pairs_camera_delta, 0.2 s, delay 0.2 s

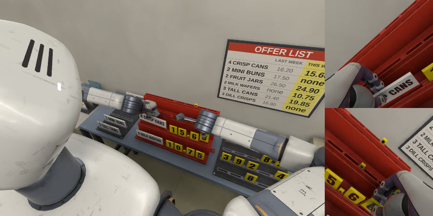R 193 118 773, 9 73 68, 38 -66 65, 3, tips 15 35 125, 23 54 125, 6 52 125, -10 42 59, -22 40 54. L -53 50 873, 7 67 74, -42 70 -58, 1, tips 15 -39 124, 24 -54 126, 7 -55 125, -11 -43 56, -22 -42 51. Base. Camera 1571, -8 -73 -67

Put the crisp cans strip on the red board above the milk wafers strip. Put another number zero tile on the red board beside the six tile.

R: position x=+1 y=+3 z=+4 rotation rx=-0.8 ry=-0.7 rz=-0.7 grip=-3 thumb thumb_x=+0 thumb_y=+6 thumb_z=-2 index index_x=-1 index_y=-3 index_z=-1 middle middle_x=+0 middle_y=-3 middle_z=-1 ring ring_x=+0 ring_y=+0 ring_z=+1 little little_x=+0 little_y=+0 little_z=+0 | L: position x=+0 y=+5 z=+5 rotation rx=+0.0 ry=-0.6 rz=-0.5 grip=-1 thumb thumb_x=+2 thumb_y=-18 thumb_z=-7 index index_x=-2 index_y=+9 index_z=-4 middle middle_x=-1 middle_y=+8 middle_z=-4 ring ring_x=+0 ring_y=+0 ring_z=+0 little little_x=+0 little_y=+0 little_z=+0
